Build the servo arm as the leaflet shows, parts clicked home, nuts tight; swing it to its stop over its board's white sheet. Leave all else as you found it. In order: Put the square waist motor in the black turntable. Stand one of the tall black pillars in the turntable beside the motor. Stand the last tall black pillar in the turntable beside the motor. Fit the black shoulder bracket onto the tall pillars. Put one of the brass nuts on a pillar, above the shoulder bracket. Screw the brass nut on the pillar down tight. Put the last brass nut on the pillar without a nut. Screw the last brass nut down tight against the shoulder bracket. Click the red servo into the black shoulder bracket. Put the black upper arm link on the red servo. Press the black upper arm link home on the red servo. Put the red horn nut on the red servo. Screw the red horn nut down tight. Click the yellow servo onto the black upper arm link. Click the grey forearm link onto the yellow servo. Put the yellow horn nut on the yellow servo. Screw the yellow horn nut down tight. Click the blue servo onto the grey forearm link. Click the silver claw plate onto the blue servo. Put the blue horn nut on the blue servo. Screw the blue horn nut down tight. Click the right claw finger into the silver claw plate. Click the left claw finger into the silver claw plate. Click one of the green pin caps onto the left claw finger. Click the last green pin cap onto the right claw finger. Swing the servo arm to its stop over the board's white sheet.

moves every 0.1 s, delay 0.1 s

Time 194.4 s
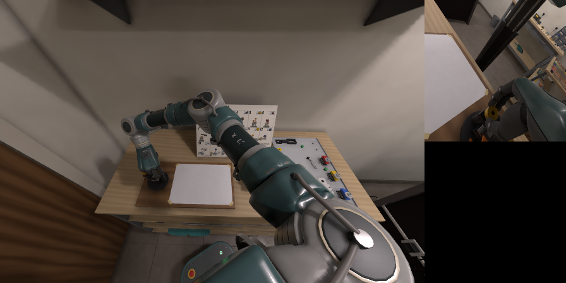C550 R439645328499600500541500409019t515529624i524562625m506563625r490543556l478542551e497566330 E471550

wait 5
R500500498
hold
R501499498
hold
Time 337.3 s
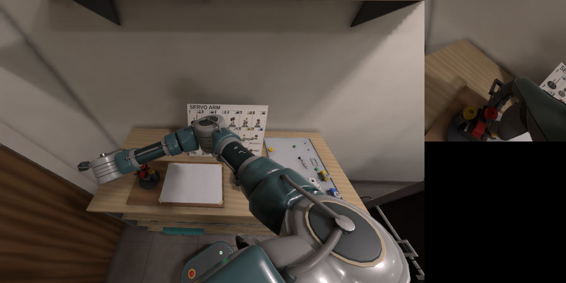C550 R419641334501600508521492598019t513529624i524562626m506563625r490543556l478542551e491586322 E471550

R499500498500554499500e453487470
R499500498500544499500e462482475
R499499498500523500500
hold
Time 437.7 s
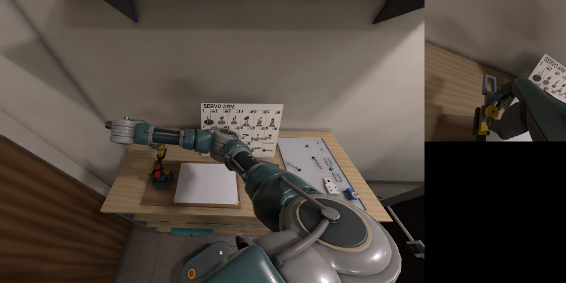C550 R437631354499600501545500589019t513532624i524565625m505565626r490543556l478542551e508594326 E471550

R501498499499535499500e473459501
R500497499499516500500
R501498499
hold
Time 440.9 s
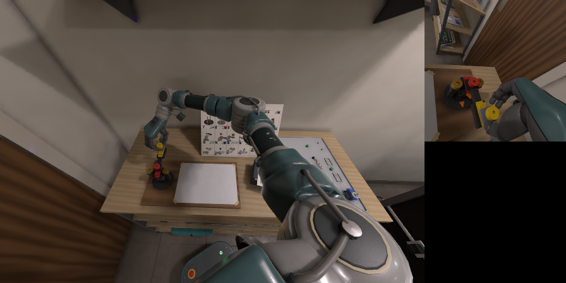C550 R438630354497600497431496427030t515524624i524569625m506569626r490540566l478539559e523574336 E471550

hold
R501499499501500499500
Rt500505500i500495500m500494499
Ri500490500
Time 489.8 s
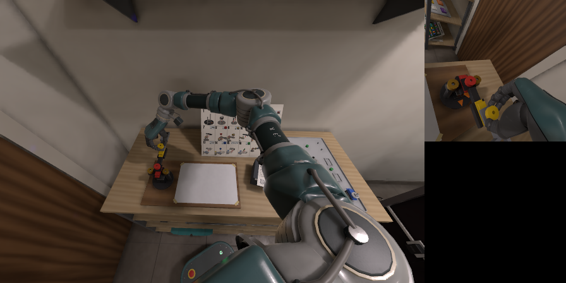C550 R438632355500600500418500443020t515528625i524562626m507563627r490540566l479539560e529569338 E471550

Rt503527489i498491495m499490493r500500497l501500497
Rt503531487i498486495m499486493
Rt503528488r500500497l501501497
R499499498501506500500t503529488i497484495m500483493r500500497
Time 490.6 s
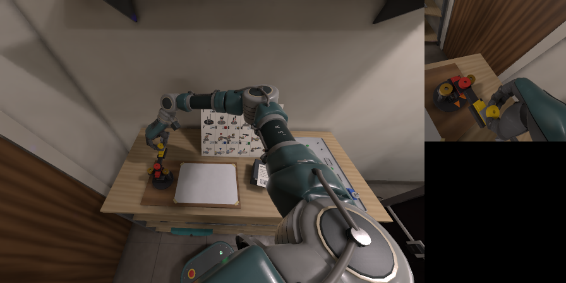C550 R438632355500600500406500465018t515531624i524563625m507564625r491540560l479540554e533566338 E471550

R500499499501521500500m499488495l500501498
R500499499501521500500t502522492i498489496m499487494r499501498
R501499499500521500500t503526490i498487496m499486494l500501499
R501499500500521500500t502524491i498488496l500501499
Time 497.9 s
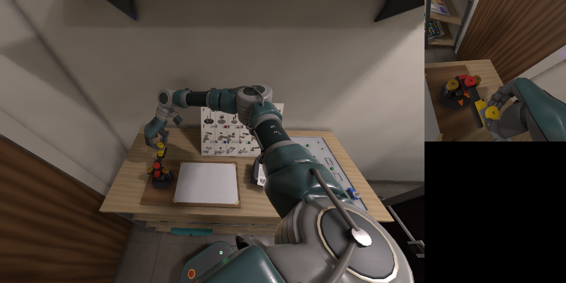C550 R438630354500600500417500444020t515529625i524563626m506564626r490540566l478539560e529566338 E471550

Rt502521492r500500497l501501497
R499499498500501500500t502522492i499488497m499485494r500500497l501500497
R500499499500510500500r500500497
R500499499501519500500t501522492r500500497l500500498
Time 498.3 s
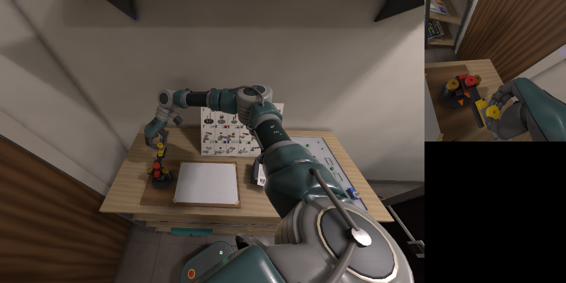C550 R438630354500600500416500446018t516531624i524563625m506564625r490540562l479539556e529566338 E471550

R500499499501523500500i498490497m500486495r500500497l500500498e515488501
R500500499500523500500t502526490i498488496m500485494l500500498
R500500499500522500500t502524491i498489496r500501497l500501498
R501499499500521500500t502523492i498490497m499486494l500501498
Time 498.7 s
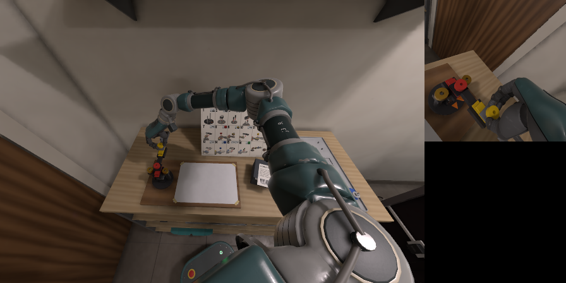C550 R438631355500600500403500477017t515531624i524562625m506564626r490540559l479539554e535562338 E471550

R501500499501521500500t502524491i498490496
R501500500501521500500t502527489i498488496m499484493r499501499l500501499e498478500
R501500500500520500500t503530487i497486495m499482492l500501499
R501500500500519500500t503531486i497485494m499481491r499501499e493475498
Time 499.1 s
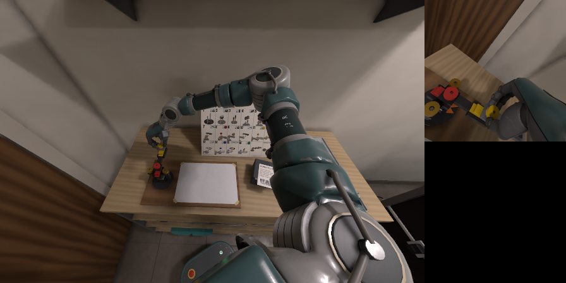C550 R438631355500600501400500508017t516531624i524562625m506564626r490541557l478541552e537554339 E471550

R501499500500512500500r500501499l500501499
Rt502531487r500502499
hold
hold
R501499500501499499500t501516495i499492498m501490497
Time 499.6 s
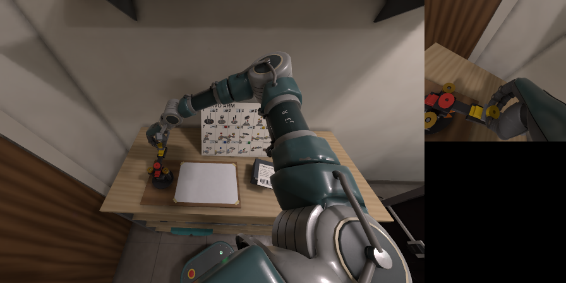C550 R438631355499600500402499522017t516532624i524563625m504563626r490543556l478542551e535547338 E471550

R501498500501497499500t500500499i500499500m500499500r500499500
R501498500501490499500t500499500i500501500m500501500
R501498500500483500500t499499500i500501500m499501500
R500498499500479500500t499499500i500501499m499502499
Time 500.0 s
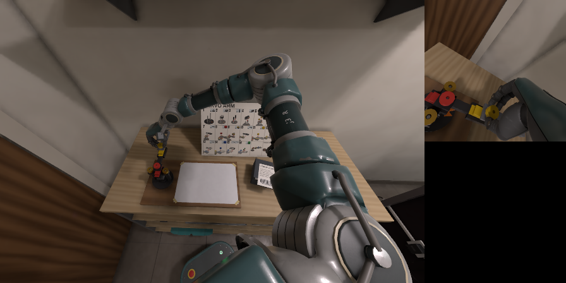C550 R438631355500600501401500515020t517530624i524565626m504565626r490542556l478542551e536549338 E471550

R499499498500477500500t499498499i499501499m500502499
R499500498500475499500t499495500i499503499m501504499r500500503l500498503
R499500498500472500500i499504500m502503500r500499503l500499503
R499501498500469500500i500503500r500498507l501498506e482519499
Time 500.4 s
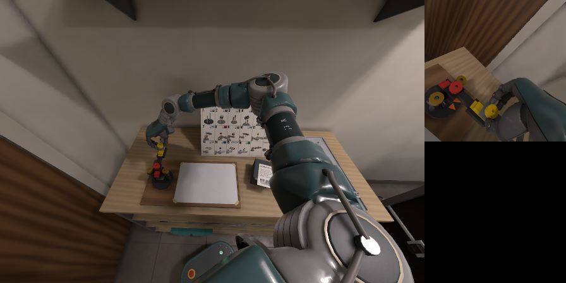C550 R438630355500600501402500481026t516527623i523569625m504567625r490542556l478542551e536559338 E471550

R499501498500469500500i500501500l501500504
R499500498500480500500i501498500r500500504l500500503
Rr500501503l500500502
R501499499500499500500r500500502
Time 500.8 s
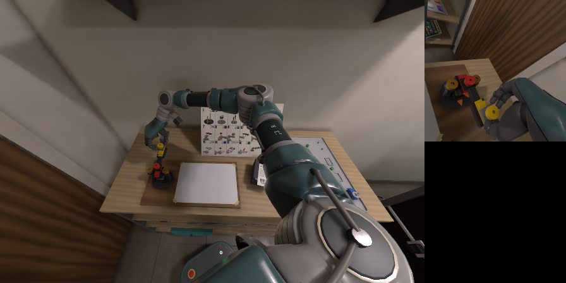C550 R438631354500600500417500444031t515524624i523571625m506569625r490540563l478540557e529566338 E471550

Rr500500502
Rl500500501
R499500498t500502500i500498500m501497500r500500501l501499502
Rt500507500i500493500m501491500
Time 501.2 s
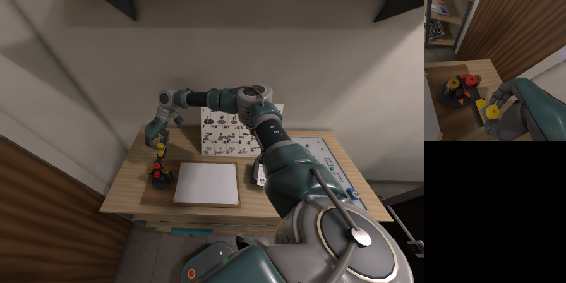C550 R438631355499600500418500443030t515524624i524569625m506569625r490541565l478540558e529566338 E471550

Rt500511501i500489501m500488500
Rt500510500i500490500m500499499
Rt500506498i499499499m499496497r500500499l500500499
Rt502519492i498495496m499490494r500500497l500500497
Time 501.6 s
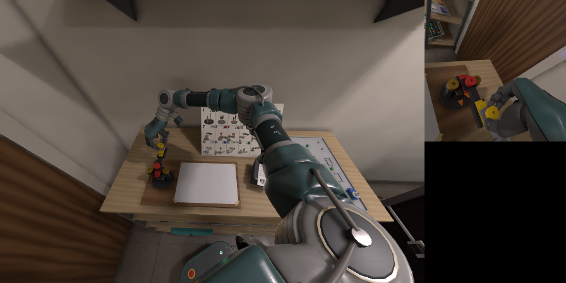C550 R438631355499600500418500443020t515529625i525563626m506565626r490540566l479539560e529566338 E471550

R500500499500502500500t502521491i497492496m499488495
R499499499500511500500r500500497l501500497
R499499499500520499500t502521493i498489497m500486495r500500497l501501497
R499499499500523500500e513486501
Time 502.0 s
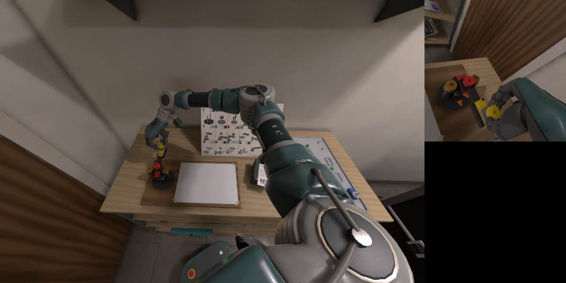C550 R438631354500600500410500457018t515531623i523563625m506565625r490540562l479539556e532565338 E471550

R499499499501523500500t503524491i498488496m500484494r500500497l500500498
R500499500501522500500t504528489i498487495m499483493r500500497l500500498
R500499500500521500500t506531487i498486495m499481492l500500498
R500499501500521500500i498487495r500501497l500501498
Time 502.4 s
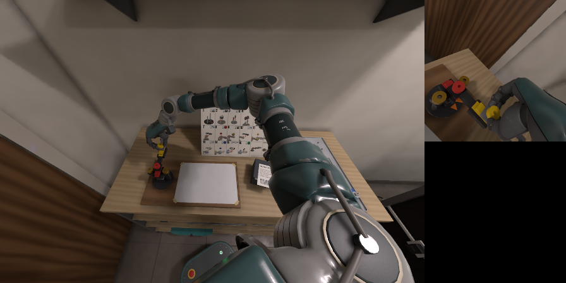C550 R438631354500600500401500485017t512531624i524561625m507565626r490540559l479540554e535559339 E471550

R500499501501521500500t508531487
R501499501501521500500t509531487l500501499
R501499501501519500500
R501499501501512500500t512531487i497489496m497479491r499501499l500501499
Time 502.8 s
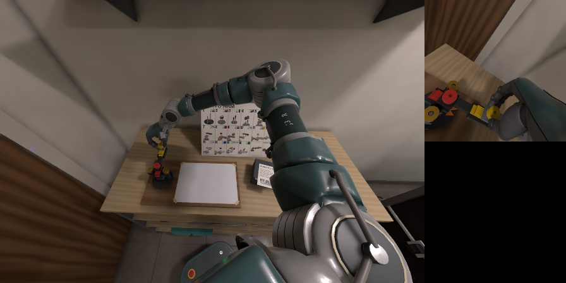C550 R438631354500600500401500515016t510531623i524560624m509565626r490541557l479541552e536551339 E471550

R501499502500505499500
R501499502500502499500t514531486m496479490
Rt515531486r500502499
hold
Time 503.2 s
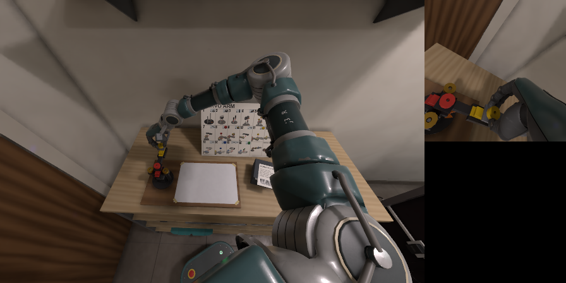C550 R438631354500600500402500522016t511531623i524560624m507565626r490542556l478542551e535547338 E471550

Rt511524491i498492497m499483493r500501500
R500499501501500499500t502508498i499496499m501495499r500499500
R500498501501498499500t498499500i499499499m501501500
R500497500500491499500t498498500i499500500m501502500r500499500
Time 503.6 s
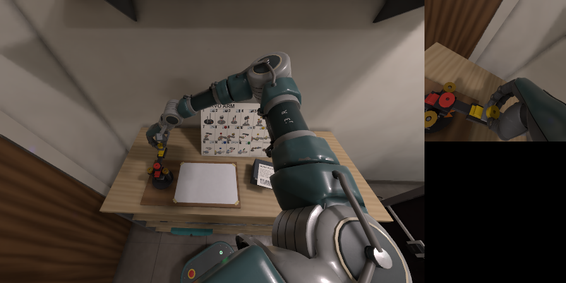C550 R438631355500600500402500521018t512531624i525561625m506566626r490542556l478542551e535547338 E471550

R501497500500484500500t498498500i499501500m501502500
R501498500500479500500t499498500i499501500m501502500
R500499500501477500500t500495500i500504500m501505500r500499502l500499501
R499500499500475500500t502495500i499504499m500503499r500498503
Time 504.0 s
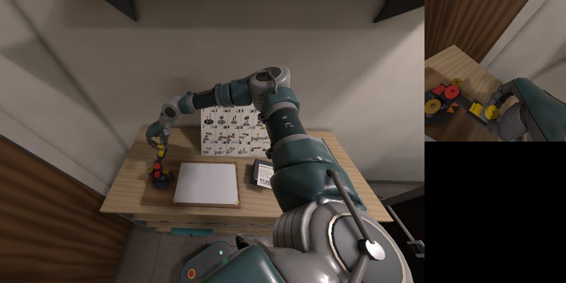C550 R438631355500600500400500496024t511528624i525565626m507568626r490542556l478542551e537554338 E471550

R499501498500472500500t503497500i499505499m499501499r500499506l501498505
R499501498500469500500t503499501i499503500r500499504l501499504
R499501498500469500500i500501501m499499500e476515499
R499501497500480500500t502500501r500500502l501499503
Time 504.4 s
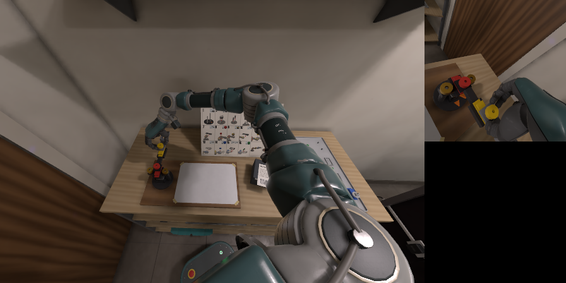C550 R438631355500600500411500454031t513524624i524570625m507570625r490540562l479540555e533564338 E471550

Rt501500500i500499500r500500502
Rr500500502
R501499499r500500502l500500502
Rr500500502
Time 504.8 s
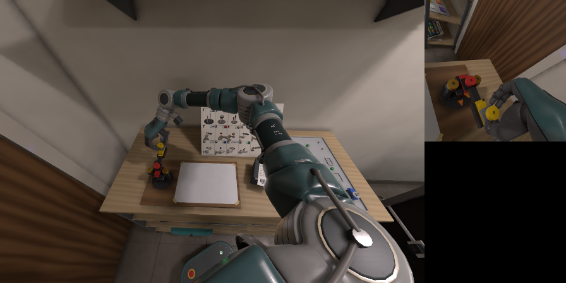C550 R438631354500600500417500444031t515524624i524569625m506570626r490540564l479538558e529565338 E471550

hold
Rt500506500i500495500m500494500
Rt500512500i500489500m500488500
Rt500512500i500488500m500488500
Rt501507498i499498499m500497498
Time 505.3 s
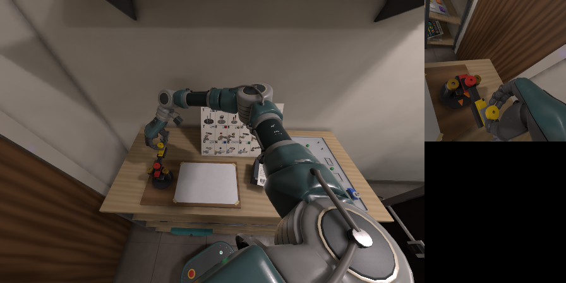C550 R438631354500600500417500444022t515529625i524565626m506565626r490540566l479539559e529565338 E471550

Rt502519493i498494497m499493495r500501498l500501498
Rt504531486i497489494m499487492r500500497l501500497
R500500499500506500500t504531486i498486494m499485492
R499499499500516500500t504531486i497483494m499483492r500500497l501500497
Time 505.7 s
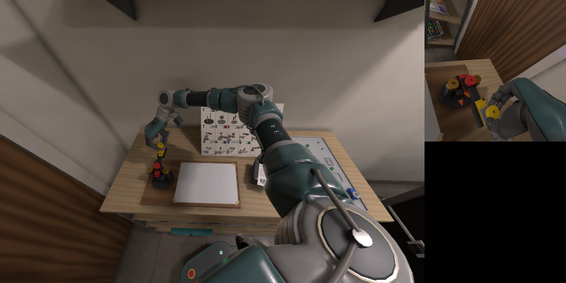C550 R438631354500600500417500444018t514532624i524564625m506564625r490540564l479539558e529565338 E471550

R499499499500522500500r500500497
R499498499500523500500t507531487l500500498
R499499500501523500500r500500497l500500498
R499499500501522500500e508480501
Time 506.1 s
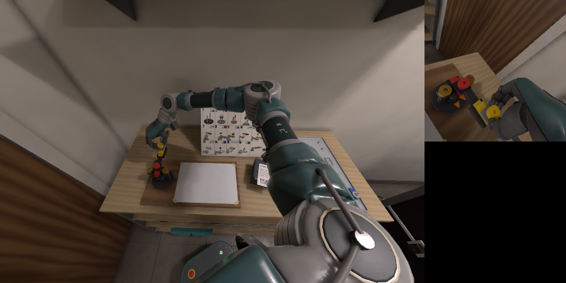C550 R438631354500600500405500470017t510532623i524563625m505564625r490540561l479539555e534563339 E471550

R500499500500522500500t512531487r500501497l500501498
R500499501500521500500
R500499501501521500500t516531487i498486495m500483493
R501499501501521500500t517531487r499501499l500501499
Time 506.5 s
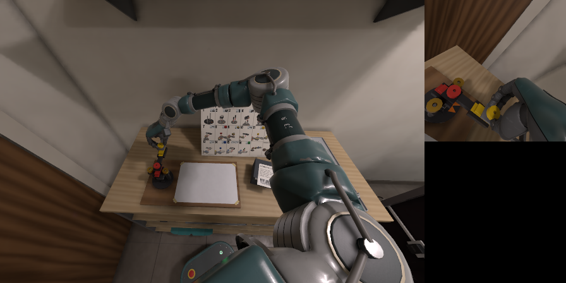C550 R438631355500600499400500501015t506533623i523561625m505564625r491541558l479540552e536554339 E471550

R501499501501516500500
Rt518531486i496485494m500483492r499501499l500501499
R500499499
hold
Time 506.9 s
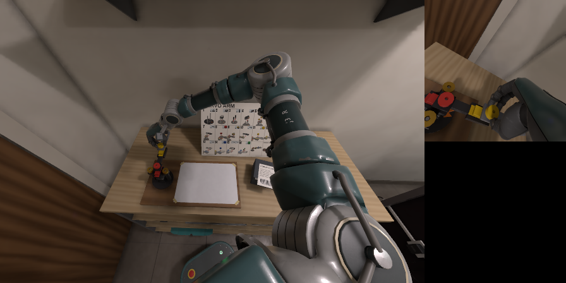C550 R438631355500600500402500522014t507533623i525562625m505563625r490541557l478541551e535547338 E471550

Rt519531486i496483493m499485493r500502499l500501500
Rt510516495i498491497m500492497r500501500
R500498499t499500500i500499500m500499500r500499500l500499500
R500497499500495499500t500499500i500501500m500501500r500499500l500499500
R500497499500487500500t500499500i500502500m500501500
R500497499500481500500t501498500i500502500m500502500
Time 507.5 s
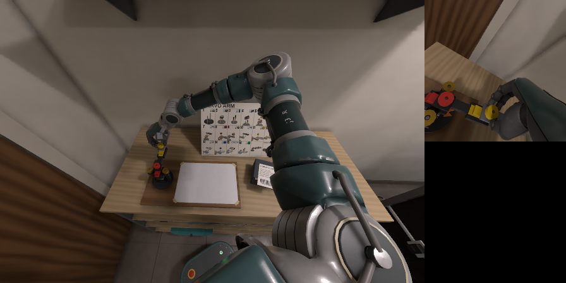C550 R438631355501600500402500518018t506532623i525564625m506564625r490541556l478541551e535548338 E471550

R500498498500479500500t501498500i500502500m500503500
R499500497500477500500t503493501i499505500m500506500r500498502l500500502
R499501498500474500500t505494501m501506500r500499506l501499503
R499501498500470500500t506495501i499502500m501503500r500500505l501499506
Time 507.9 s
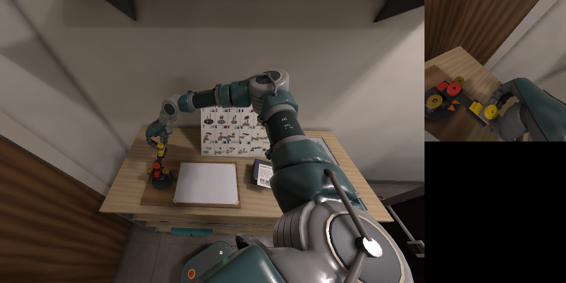C550 R438630355500600500401500487024t508529623i525568625m506567625r490541556l478541551e536558338 E471550

R499501498500468500500i499499500m500499500r500500504l501499505e478518499
R499501498500474500500t503499500m500498500r500500502
R499500498500487500500r500500502l500500502
Rr500500502l500500502
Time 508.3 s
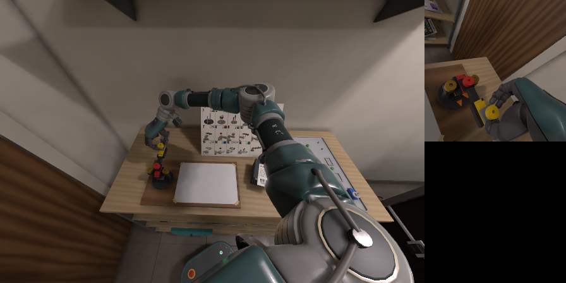C550 R438631354500600500415500447030t514525624i524570625m506570625r490540562l478540557e529566338 E471550

Rr500500502
Rr500500502
Rt501505500i500494500m500494500r500500502
Rt501510500i500489500m500488500
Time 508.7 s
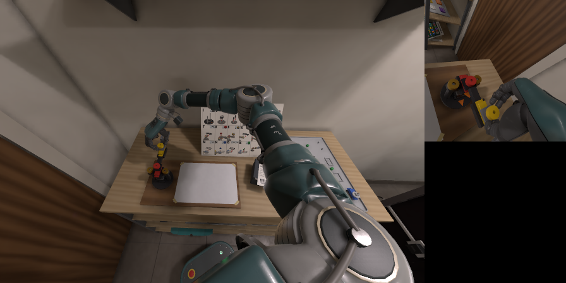C550 R438631354500600500417500445030t514524624i524569625m506569625r490540565l478540559e529566338 E471550

Rt500511500i500488500
Rt500507500i500498499m500498499
Rt501512496i499495497m499494496r500500499l501500499
Rt503524490i498490495m499488493r500500497l501500498
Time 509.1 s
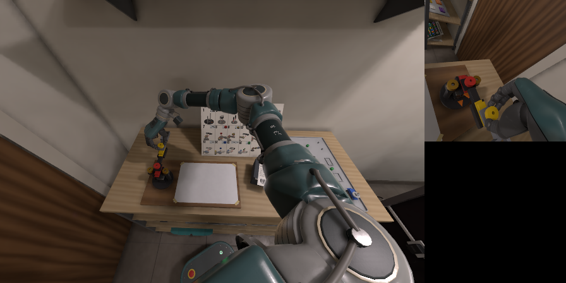C550 R438631354500600500417500445020t515528625i524562626m507564627r490540566l478540559e529566338 E471550

Rt504532485i497483494m499482491
Rt503530487r500500497l501500497
R500499499501505500500t503530487i497483494m499482492r500500497
R500499498501515501500l500500498
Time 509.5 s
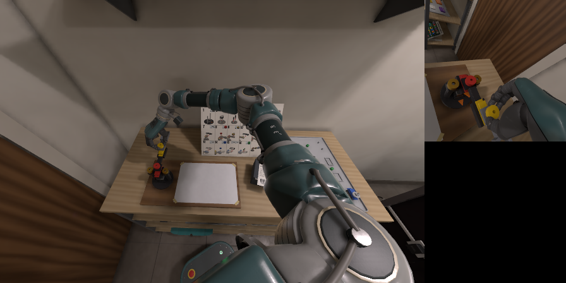C550 R438631355500600500417500445017t515532624i524563625m506564625r490540563l479540557e529566338 E471550

R500499499501522501500r500500497l500500498e517491501
R500499499500523500500
R499499500500522500500t508530487i496484494r500501497l500501498
R499499500500522500500e507482501
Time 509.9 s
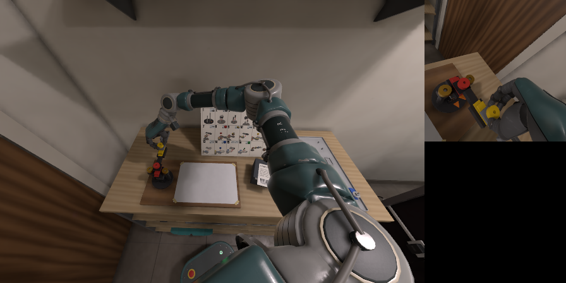C550 R438631354500600500405500469015t510532623i525561625m504563625r490540560l479540554e534562339 E471550

R500499501501522500500t512530487r500501498l500501498
R500499502501522500500
R500499502501522500500t516530487m501481492r500501498l500501498
R501499502501521500500t518530486m501481491
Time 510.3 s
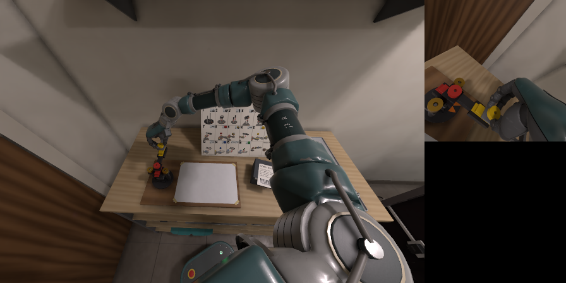C550 R438631354500600500400500501014t506532623i525559625m505564625r490541558l478541552e536554339 E471550

R501499501500516500500
R501499500500509500500t520531487i496485494r499501499
hold
R500499500501501499500t521531486
